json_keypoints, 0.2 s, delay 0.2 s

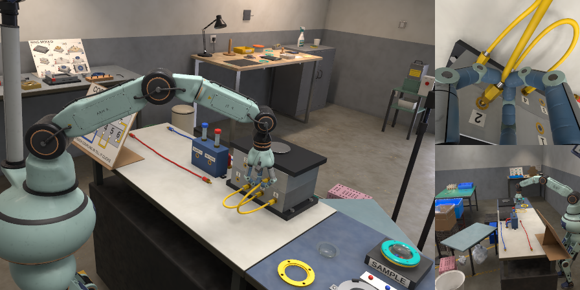R 533 -403 975, 7 0 -100, -11 99 -1, 3, tips 0 -17 133, 4 2 133, -5 5 133. Base. Camera -357 -1106 1612, 63 66 -40, 74 -67 7
{"arm": {"points": [525.1, -402.8, 1094.4, 534.6, -414.6, 974.8, 532.1, -391.6, 974.6], "thumb": [0.0, -17.0, 132.8], "index": [4.4, 1.9, 132.6], "middle": [-4.6, 5.1, 132.9]}, "base": [0.0, 0.0, 0.000]}

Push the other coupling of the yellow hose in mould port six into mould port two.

{"arm": {"points": [533.8, -401.2, 1091.4, 543.6, -415.3, 971.9, 540.6, -387.4, 971.6], "thumb": [0.0, -0.1, 121.3], "index": [-14.6, -8.6, 113.1], "middle": [16.4, -9.4, 112.4]}, "base": [0.1, 0.0, 0.000]}
